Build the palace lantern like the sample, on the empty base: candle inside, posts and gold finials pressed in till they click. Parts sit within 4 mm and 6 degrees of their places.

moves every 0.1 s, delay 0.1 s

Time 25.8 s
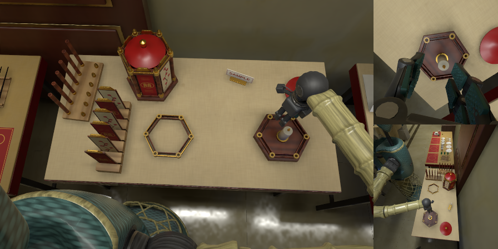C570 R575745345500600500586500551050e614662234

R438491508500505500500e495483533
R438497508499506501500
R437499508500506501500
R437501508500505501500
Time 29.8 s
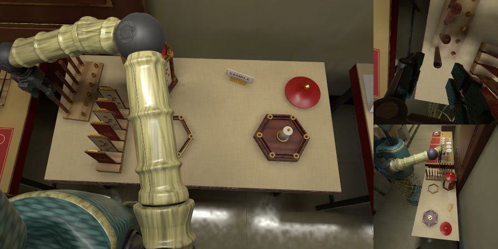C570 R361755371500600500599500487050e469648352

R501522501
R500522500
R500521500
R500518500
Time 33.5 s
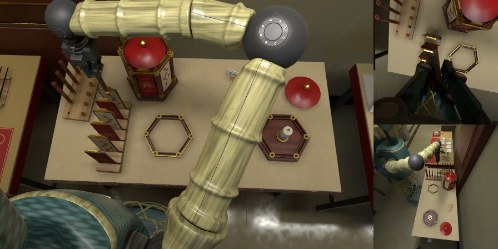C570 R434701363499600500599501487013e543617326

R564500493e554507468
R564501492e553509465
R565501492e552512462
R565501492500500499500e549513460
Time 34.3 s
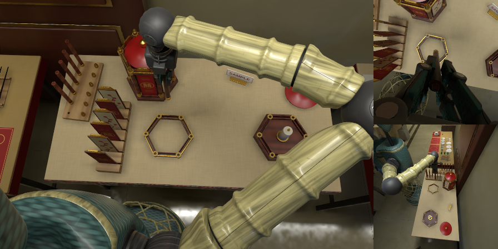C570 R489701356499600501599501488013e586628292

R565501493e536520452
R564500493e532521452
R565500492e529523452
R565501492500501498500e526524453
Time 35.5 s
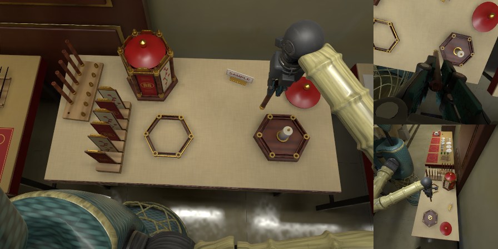C570 R571701347499600501599501487013e613657236

R565502492
R564504492
R561512492
R559521493
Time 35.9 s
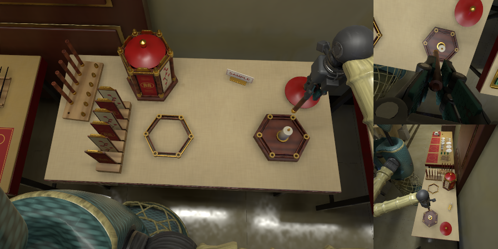C570 R595703344499600501599501487013e615664226

R553534494
R545544495
R535553496
R526558496
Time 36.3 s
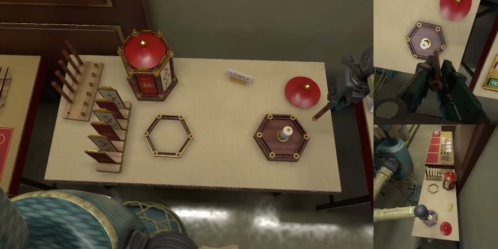C570 R616723341499600500599501487013e615669222

R519562497
R512562499
R506560499
R503554500
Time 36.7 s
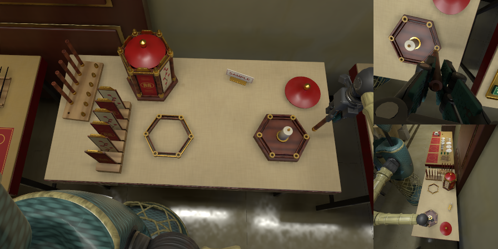C570 R621747341499600500599501487013e615672222

R500540500
R498526500
R496513499
hold
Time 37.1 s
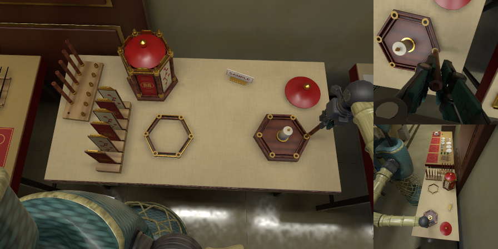C570 R622760340500600500599501487013e615673224

hold
hold
hold
hold
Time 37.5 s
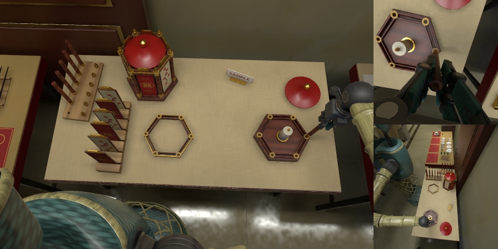C570 R622759341500600501599500487013e615673224

R497500500
R496500501
hold
hold
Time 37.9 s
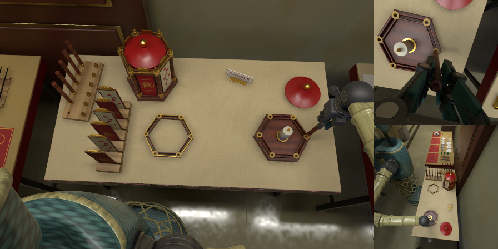C570 R621759341500600500599500487013e615673224

hold
hold
hold
hold
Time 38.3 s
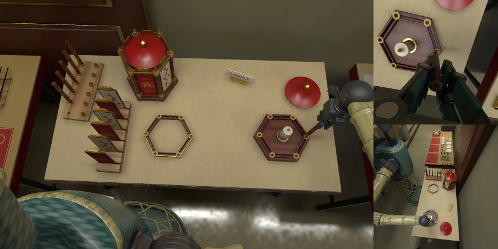C570 R620759341500600500599500487013e615673224

hold
hold
hold
hold
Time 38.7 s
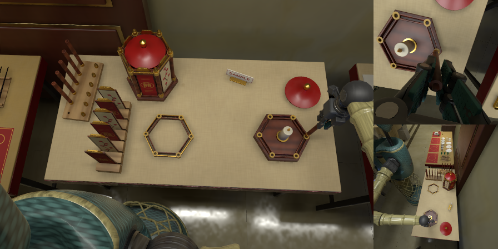C570 R621759341500600500599500487013e615673224

hold
hold
hold
hold
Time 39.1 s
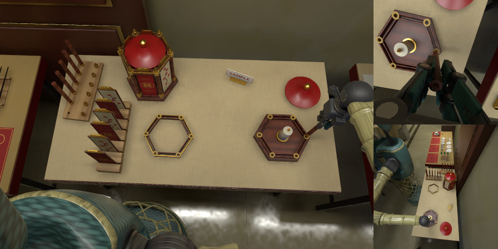C570 R621759341500600501599500487013e615673224

hold
hold
R498498500
hold
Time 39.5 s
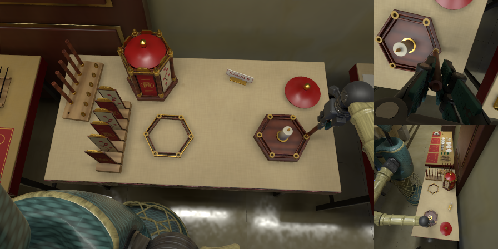C570 R621760341500600500599500487013e615673224

hold
hold
hold
hold
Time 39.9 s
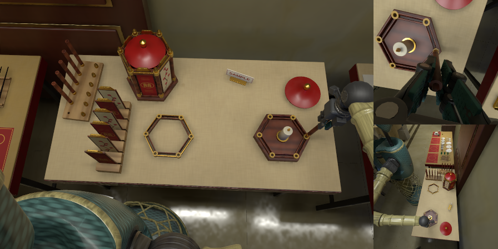C570 R621759341500600500599500487013e615673224

hold
hold
hold
hold
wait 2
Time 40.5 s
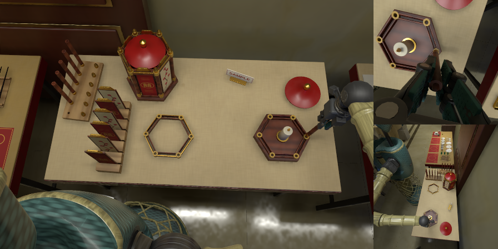C570 R621759341500600500599500487013e615673224

hold
hold
hold
hold
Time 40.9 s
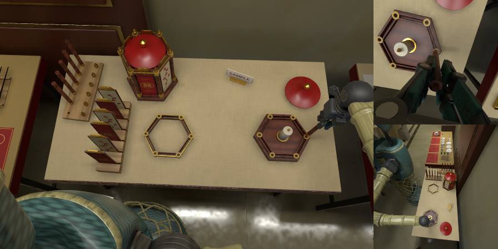C570 R621759341500600500599500487013e615673224

hold
hold
hold
hold
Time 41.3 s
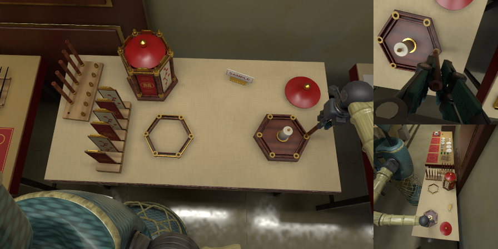C570 R621759341500600500599500487013e615673224

hold
hold
hold
hold
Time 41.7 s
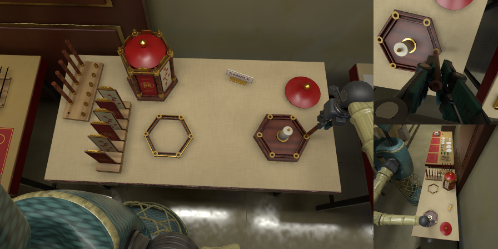C570 R621759341500600500599500487013e615673224

hold
hold
hold
hold
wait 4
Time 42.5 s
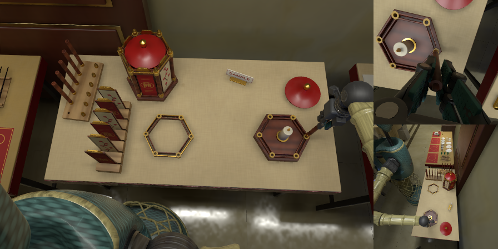C570 R621759341500600500599500487013e615673224

hold
hold
hold
hold
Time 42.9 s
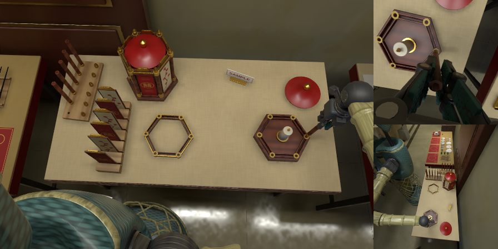C570 R621759341500600500599500487013e615673224

hold
hold
hold
hold
R499502500
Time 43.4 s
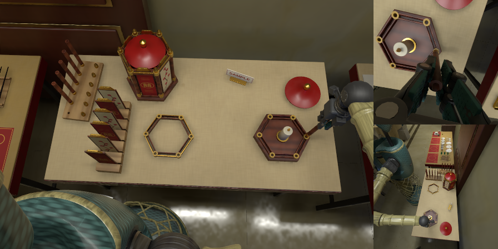C570 R621759341500600500599500487013e615673224

R500504499
R500505499
R499505499
R498506500
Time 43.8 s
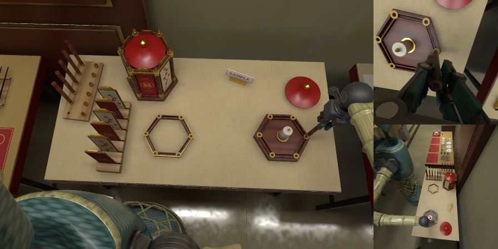C570 R621761341500600501599500487013e615673224

R499506500
R499505500
R499505500
R499506500
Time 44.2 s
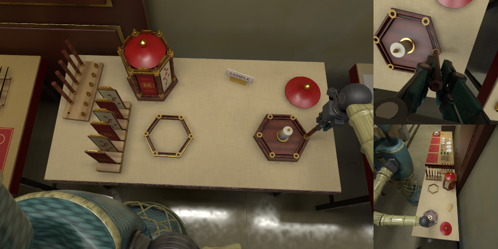C570 R621764341500600500599500487013e615673225

R499506500
R499508499
R500510499
R501512499
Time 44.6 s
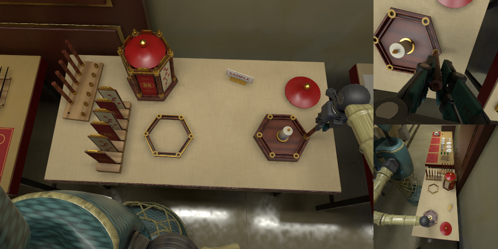C570 R621764341500600500599500486013e615673226

R499513498
R502501500
hold
hold
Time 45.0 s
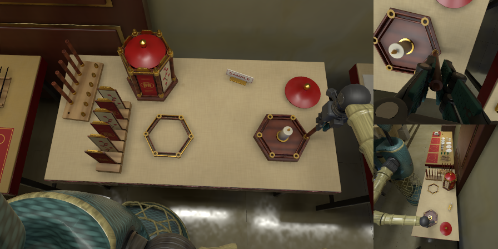C570 R622764341499600500599501487013e615673226

R500501500
hold
hold
R500500500500500500500
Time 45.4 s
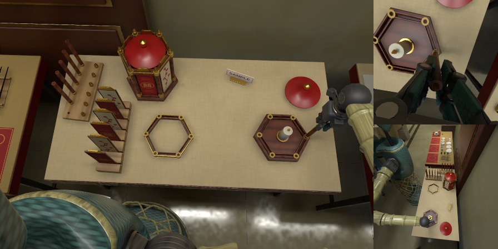C570 R622764341500600500599500487013e615673226

hold
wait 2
R500500500500500500523
hold
hold
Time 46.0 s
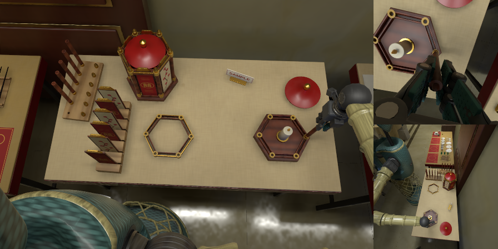C570 R622765341499600500599501487027e615673226

hold
R499495500
R499484500500500499500
R498474500
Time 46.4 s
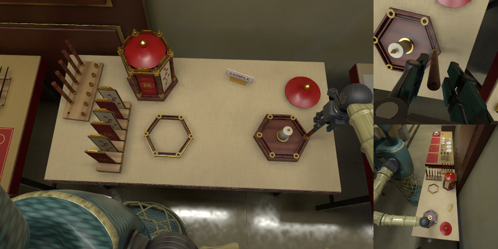C570 R622761341500600500599500487036e615673225

R496467500
R487464501
R468466505500500500500
R451471509
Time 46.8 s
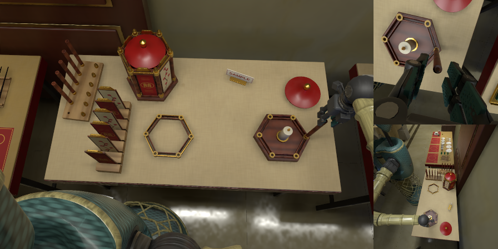C570 R614746342500600501599500487036e615672223

R441481511
R435489512
R432494513
R432497513
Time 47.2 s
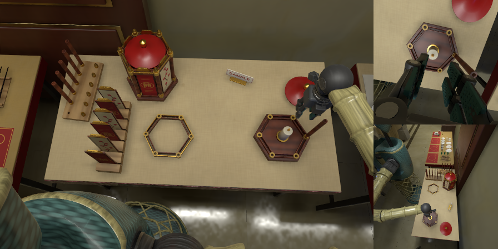C570 R592742346501600500599499487036e615666231

R432499512e498492525
R433501512
R436502512
R437502512
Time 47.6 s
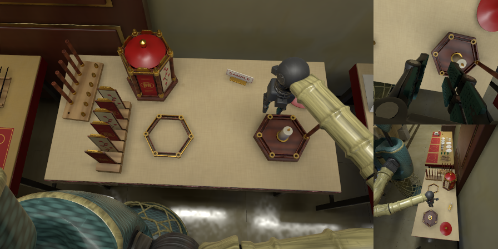C570 R562741351502600500599498487036e613660246

R439503510
R441503510
R441503510e485487546
R438501512e482489549
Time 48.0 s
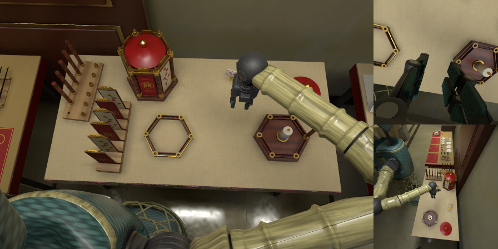C570 R536742356501600500599499486036e607653265

R433499512
R432499512
R434500511500500501500
R437500511
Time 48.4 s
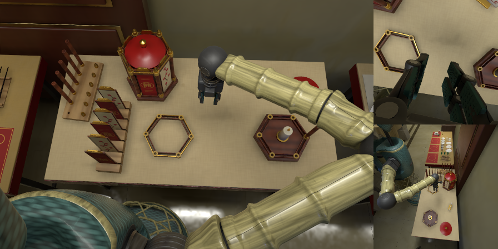C570 R504742361501600500599499486036e595646288

R438500511e466492550
R436500512e464495549
R436500512e460495548
R436500512e457494546
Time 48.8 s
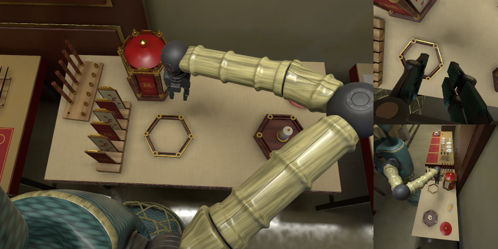C570 R481742366501600500599499486036e578643310

R437501510e454497544
R436500511
R436500512
R436500512
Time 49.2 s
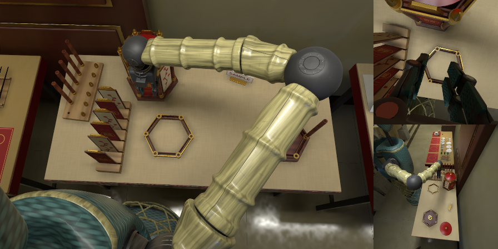C570 R453742370501600500599499486036e557641329

R436500511e448503533
R437499511
R438500511
R436500511
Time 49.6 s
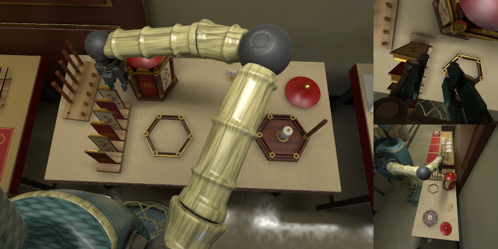C570 R423742376501600500599499486036e533642342

R436500512
R437500512501500501500e445510519
R437500512
R438501512
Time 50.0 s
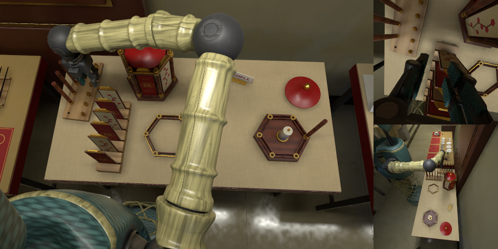C570 R395742380501600500599499486036e507645351

R438503512
R438507511
R440514511
R450522510
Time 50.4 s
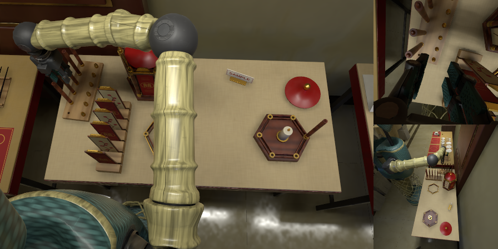C570 R368747385501600500599499486036e481651354

R470530507
R487535504
R498535503
R501533502
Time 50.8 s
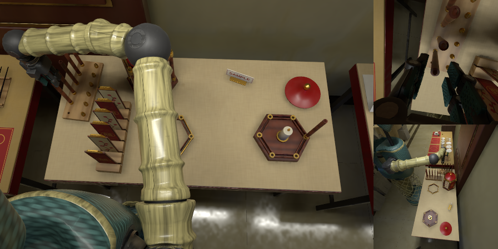C570 R363761386501600500599499486036e471661355

R501528501
R501520500
R501510500
R501502500
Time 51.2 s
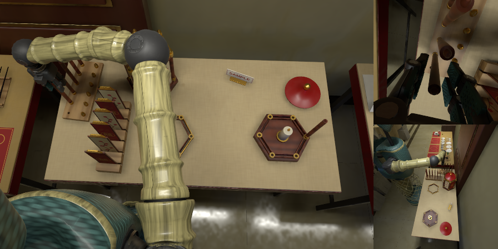C570 R363769386500600500599500486036e470666355

hold
hold
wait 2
R501500500
R502500499
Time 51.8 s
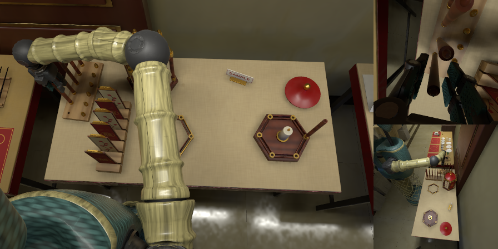C570 R363768386500600500599500486036e470666355

R502500499
hold
hold
hold
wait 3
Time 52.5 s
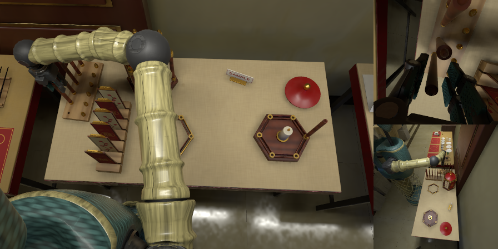C570 R363768386500600500599500486036e471666355

R499500499500500500464
hold
R500500500
hold
hold
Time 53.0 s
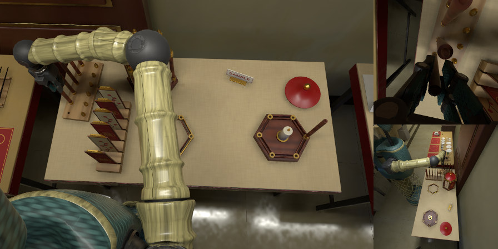C570 R363768386500600500599500486017e470666355

hold
R500493500
R500482499
R501467499
